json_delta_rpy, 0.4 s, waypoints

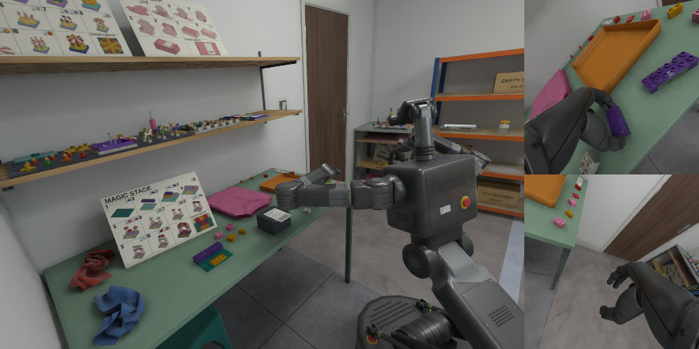R 450 -301 133, 0 0 -100, 100 0 0, 44, tips 15 17 125, 24 76 125, 6 76 125, -10 40 66, -21 39 60. L 511 213 22, 0 0 -100, -99 -16 0, 61, tips 15 -7 124, 24 -84 125, 6 -84 125, -10 -40 66, -22 -39 60. Base. Camera -554 879 648, 88 -32 -34, -37 -92 -9

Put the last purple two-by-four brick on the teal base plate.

{"right": {"position": {"x": 0.0, "y": 0.4, "z": 0.2}, "grip": 0.47, "thumb": {"thumb_x": -0.1, "thumb_y": 0.2, "thumb_z": 0.0}, "index": {"index_x": -0.5, "index_y": -0.3, "index_z": 0.0}, "middle": {"middle_x": 0.0, "middle_y": -0.3, "middle_z": 0.0}, "ring": {"ring_x": -0.1, "ring_y": 0.9, "ring_z": -1.0}, "little": {"little_x": 0.4, "little_y": 0.5, "little_z": -0.3}}, "left": {"position": {"x": -0.1, "y": 0.6, "z": 0.8}, "rotation": {"roll": -0.5, "pitch": 0.2, "yaw": 0.0}, "grip": 0.44, "thumb": {"thumb_x": 2.1, "thumb_y": -36.4, "thumb_z": -6.8}, "index": {"index_x": -1.9, "index_y": 17.1, "index_z": -2.0}, "middle": {"middle_x": 0.0, "middle_y": 16.8, "middle_z": -4.2}, "ring": {"ring_x": 0.0, "ring_y": 0.0, "ring_z": -4.2}, "little": {"little_x": 1.1, "little_y": -1.0, "little_z": -4.2}}, "base": {"forward": 0.0, "left": -0.2, "turn_left": 0.0}}
